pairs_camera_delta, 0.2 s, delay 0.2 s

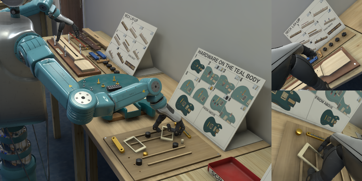R 126 171 1435, -16 88 45, 98 20 -5, 36, tips 15 11 112, 15 81 113, 6 43 74. L -373 -288 1986, -1 91 41, -85 21 -49, 96, tips 15 12 123, 21 -106 124, 4 -106 125. Base. Camera 1612, 1 -91 -41

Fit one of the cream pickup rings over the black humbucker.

R: position x=-1 y=+5 z=+2 rotation rx=+0.0 ry=-0.1 rz=+0.1 grip=-10 thumb thumb_x=+2 thumb_y=+8 thumb_z=-5 index index_x=+2 index_y=-6 index_z=-5 middle middle_x=+0 middle_y=+0 middle_z=+0 | L: position x=+0 y=+0 z=+0 | base forward=+0 left=+0 turn_left=+0.0
